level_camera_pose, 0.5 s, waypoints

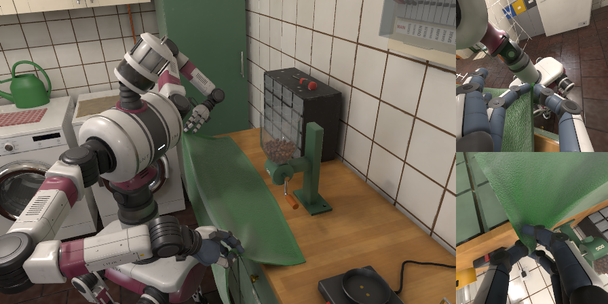R -24 681 663, 62 66 42, -21 -37 90, 0, tips 0 -4 145, 23 -6 143, 0 13 149, -23 -6 143. L -239 679 1445, -63 44 -64, -45 47 76, 3, tips 0 11 144, 23 -78 145, 0 -9 146, -23 -78 145. Camera 1640, -3 49 87, 100 6 0
R494670416562566542479463590000t500500500i500500500m500500500r500500500 L440670611437544436455547576003t500500500i500500500m500500500r500500500

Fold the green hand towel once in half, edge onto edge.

R494670416562566541480463590000t500514492m500485494 L440670611437544436455547576000t500495498i500501500m500509496r500499500
